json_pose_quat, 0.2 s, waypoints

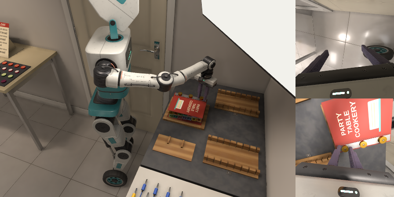R 600 -32 919, 0 0 -100, -79 62 0, 31. L -180 325 394, -34 0 -94, 94 3 -34, 128. Base. Camera 359 -1116 1860, -7 74 -67, 100 8 -2
{"right": {"position": [0.600, -0.032, 0.919], "rotation": [0.002, -0.438, 0.899, -0.001], "gripper": 0.031}, "left": {"position": [-0.180, 0.325, 0.394], "rotation": [0.125, -0.687, -0.705, 0.120], "gripper": 0.128}, "base": [0.000, 0.000, 0.000]}

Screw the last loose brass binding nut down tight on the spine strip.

{"right": {"position": [0.599, -0.032, 0.918], "rotation": [0.002, -0.664, 0.748, 0.000], "gripper": 0.032}, "left": {"position": [-0.181, 0.325, 0.394], "rotation": [0.126, -0.684, -0.708, 0.122]}}
